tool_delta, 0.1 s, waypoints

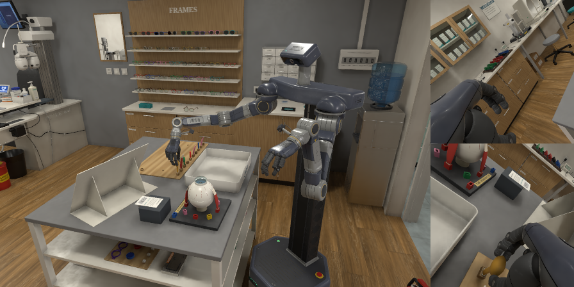R -244 752 1557, 7 100 -2, -28 0 -96, 28, tips 15 22 125, 24 65 126, 6 65 125, -10 41 66, -21 39 60. L 202 517 974, -32 92 -21, 73 38 56, 38, tips 15 -20 124, 24 -73 125, 6 -73 125, -10 -40 66, -21 -39 60. Base. Camera 1688, -1 38 93, 100 2 0

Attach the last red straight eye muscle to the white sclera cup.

R500500500500500500483t501513498i499498499m500495498r500500497l501500497 L500500500500500500501t500500500i500500500m500501500r500500499l500500500 B501500500
